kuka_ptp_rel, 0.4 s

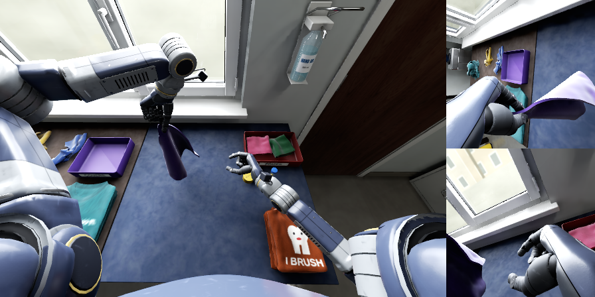R joints 103 32 -138 108 11 -8 80, 431 -30 201, 26 88 -40, 96 -24 11, 19, tips 15 23 124, 15 72 125, 6 44 74, -10 40 66, -22 40 59. L joints 28 104 -92 85 86 -115 94, 463 194 367, -46 8 -89, -60 -76 24, 0, tips 14 -44 124, 16 -54 126, 6 -45 63, -10 -43 56, -22 -42 51. Torso joints 662. Base. Head 0 54. Camera 106 0 754, 58 0 -81, 0 -100 0

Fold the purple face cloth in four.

R: PTP_REL {A1 2.12, A2 -3.90, A3 -3.32, A4 2.49, A5 -17.02, A6 -8.51, A7 12.56}
R: GRIP(31.3)
R: SET_thumb({thumb_x 0.1, thumb_y -8.1, thumb_z 0.0})
R: SET_index({index_x 0.1, index_y 7.9, index_z 0.0})
L: PTP_REL {A1 0.01, A2 -0.12, A3 -0.10, A4 0.03, A5 -0.09, A6 0.11, A7 0.04}
L: GRIP(0.3)
SET_torso({t1 1.1})
